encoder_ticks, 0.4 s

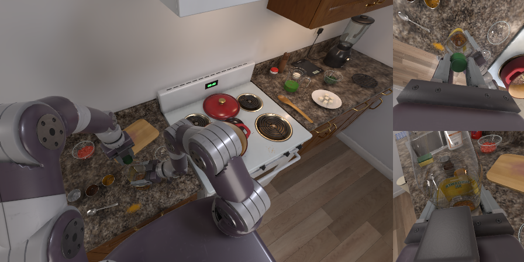R joints -12 43 72 63 -50 -68 2, 432 55 1026, 44 83 -35, 88 -47 -1, 76. L joints -20 32 4 108 0 37 -146, 432 52 1183, 0 0 -100, 24 -97 0, 35. Torso joints 936. Camera 9 -35 1803, 53 -29 -80, -47 -88 0
1909,2541,2867,2769,1475,1270,2070,76,1815,2408,2092,3273,2044,2466,392,35,936

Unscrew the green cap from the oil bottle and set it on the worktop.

1908,2540,2867,2769,1476,1269,2067,73,1813,2407,2092,3273,2043,2464,420,25,936
